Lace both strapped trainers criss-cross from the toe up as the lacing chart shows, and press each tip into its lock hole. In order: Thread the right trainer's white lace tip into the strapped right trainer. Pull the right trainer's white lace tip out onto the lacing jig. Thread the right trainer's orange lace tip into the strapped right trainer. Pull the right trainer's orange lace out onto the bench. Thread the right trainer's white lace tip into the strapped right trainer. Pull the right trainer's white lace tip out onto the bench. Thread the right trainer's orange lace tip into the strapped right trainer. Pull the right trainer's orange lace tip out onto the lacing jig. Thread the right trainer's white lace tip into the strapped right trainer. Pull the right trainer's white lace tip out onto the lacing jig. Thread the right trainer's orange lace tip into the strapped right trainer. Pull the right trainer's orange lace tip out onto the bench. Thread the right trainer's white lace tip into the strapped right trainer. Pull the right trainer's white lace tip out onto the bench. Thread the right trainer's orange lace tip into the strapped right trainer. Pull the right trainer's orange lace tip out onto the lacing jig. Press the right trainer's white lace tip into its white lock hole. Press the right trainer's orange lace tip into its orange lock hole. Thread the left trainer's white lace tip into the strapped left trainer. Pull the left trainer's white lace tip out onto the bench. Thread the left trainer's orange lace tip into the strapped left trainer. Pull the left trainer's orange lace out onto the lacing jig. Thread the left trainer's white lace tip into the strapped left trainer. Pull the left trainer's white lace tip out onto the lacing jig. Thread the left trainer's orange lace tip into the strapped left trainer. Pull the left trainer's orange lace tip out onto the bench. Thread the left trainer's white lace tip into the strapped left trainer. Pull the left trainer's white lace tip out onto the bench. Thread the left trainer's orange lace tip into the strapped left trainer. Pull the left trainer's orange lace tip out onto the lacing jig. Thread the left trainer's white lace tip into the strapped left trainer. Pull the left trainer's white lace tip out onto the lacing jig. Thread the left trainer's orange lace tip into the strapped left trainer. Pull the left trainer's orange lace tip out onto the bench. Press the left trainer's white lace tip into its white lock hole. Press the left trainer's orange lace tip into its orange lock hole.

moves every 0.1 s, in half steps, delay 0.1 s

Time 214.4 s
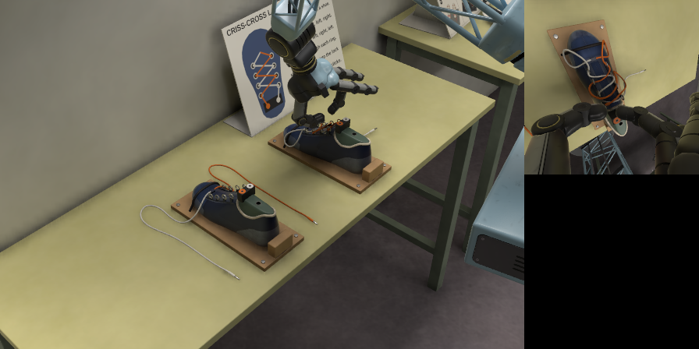C540 R536738593531592523578462550013t500481658i530625657m500517660r470623658e527583510

R501496498477430510500
R501496498475430506500e600456583
R501496498475430504500
R498496499473424500500
R500498497471418496500
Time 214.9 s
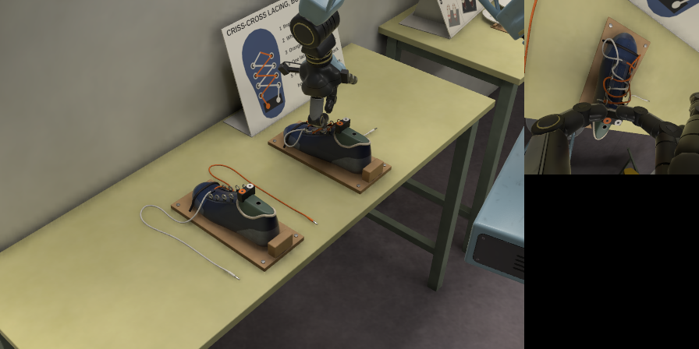C540 R535737592514598516531480593013t500481658i530625657m500517660r470623658e550570528

R498496499472414491500
R498496499472414487500
R495498496476414482500e534520541
R496502495481414478500
R498510496485414476500
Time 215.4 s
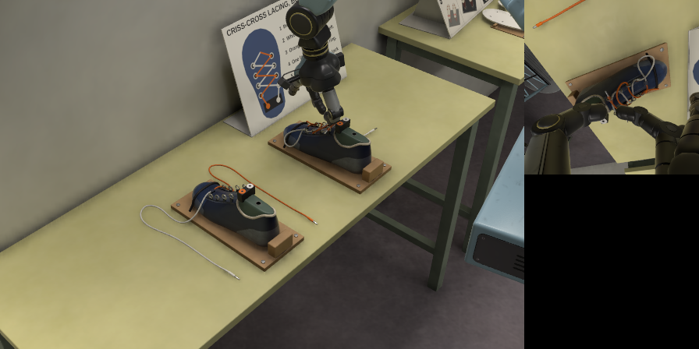C540 R535737592518598505454504589013t500481658i530625657m500517660r470623658e566571542

R497516498490416477500
R498514499495444484500
hold
R501498498501498498500
hold
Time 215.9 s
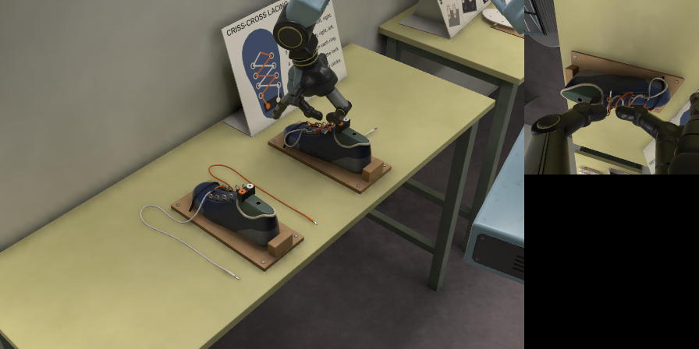C540 R535739591528595510419518557013t500481658i530625657m500517660r470623658e562576543

R500500500
hold
R500508497500508500500
R497524490498522499500e495524514
R495536486498528499500
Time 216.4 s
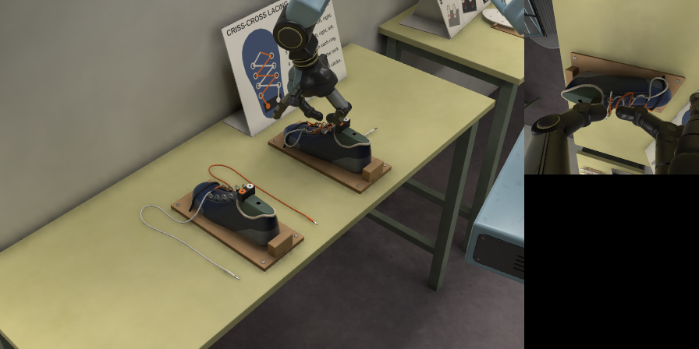C540 R534740591529595510422517560013t500481658i530625657m500517660r470623658e562576543

R500536490498522499500
R502526494500512500500
R505522496500506500500
R504516501
hold
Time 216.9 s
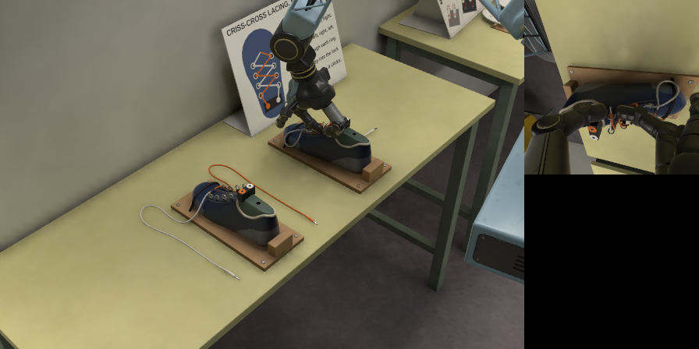C540 R535748589531595504431519570013t500481658i530625657m500517660r470623658e559583546

hold
hold
hold
hold
Rt500503500m500497500
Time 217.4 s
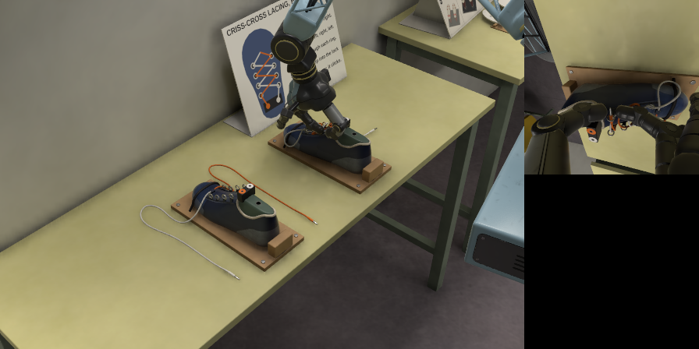C540 R535748589530595504431519570013t500481658i530625657m500517660r470623658e559584546

Rt500505500m500495500
Rm500495500
Rt500505500m500495500
Rt500504500m500495500
Rt500504500m500495500
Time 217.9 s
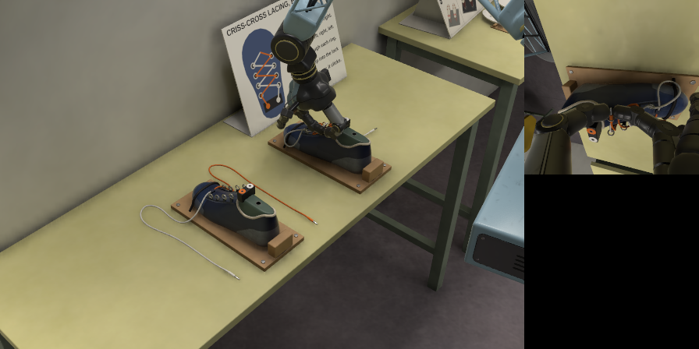C540 R535748589530595504431519570002t500486658i530625657m500511660r470623658e559584546

Rt500500499m500498499
Rt500506495i500497503m500489493r500499501
Rt500507496i500495504m500489494r500497503
Rt500507496i500494505m500489494r500495504
R498500499i500493506r500495504
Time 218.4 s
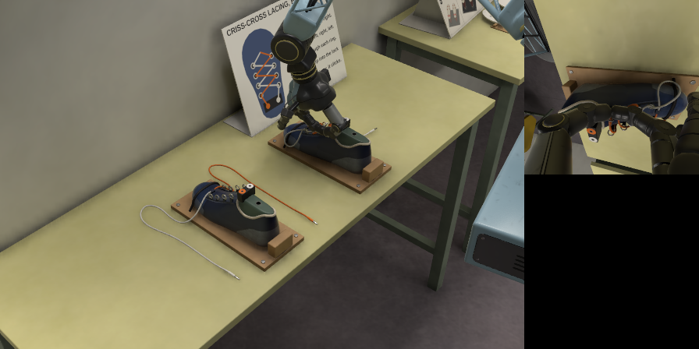C540 R535748589530595504431519570000t500488658i530621660m500507659r470622660e559584546

R496500495t500508495i500494505m500489493r500496503
R493500490499500502500i500493505m500488493r500495504
R487500480i500493505r500494504
R480502473498500506500
R469506462498498513500t500505497i500497502m500491495
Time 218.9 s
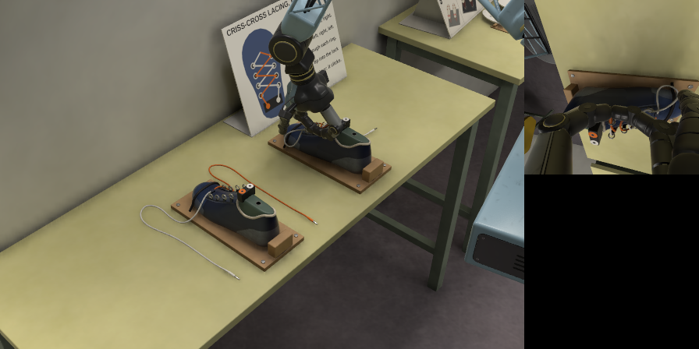C540 R533748586529595504431518570000t500489657i530612667m500507660r470613666e558583545

R462512457498500519500t500504498i500499500m500494496r500498501
R451516458500506523500t500502499i500502498m500496498r500501499
R442522461502510521500i500505497r500503498
R434524468504512518500
R433526470505514516500
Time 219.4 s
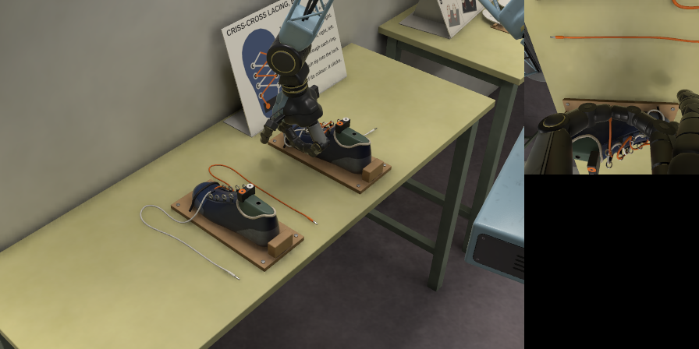C540 R520752576514599503432507573000t500489657i530613666m500507660r470613666e557582543

R432526471507516518500t500503498m500495497e466516482
R433528472507516518500t500504498m500494497
R433528472508514516500i500499500m500494496
R432526471508514516500i500499501m500493496r500499501
R434524471508514516500t500505497i500499501m500492495
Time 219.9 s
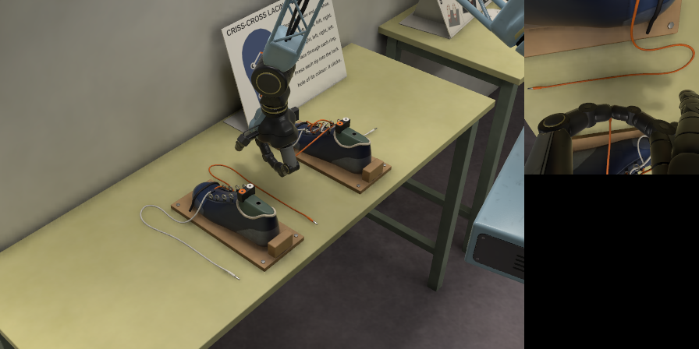C540 R502760568500600508442493581000t500489658i530614666m500507660r470614665e547586537

R448524479509512514500
R478524493507508510500t500506496m500491494r500498501
R505520506504506505500
R533518520t500507496m500489493r500497502
R544518525
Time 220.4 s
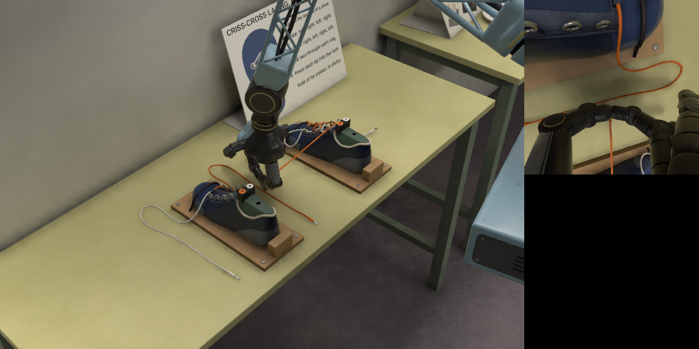C540 R495765566493599513451485586000t500489657i530613666m500507660r470612667e537591530

R545520524t500508495i500499500m500488492r500498502
R539520522502500501500
R528522516i500498501m500486491r500497501
R516522509t500509495i500495503r500499500
Rt500509494m500485490r500499500
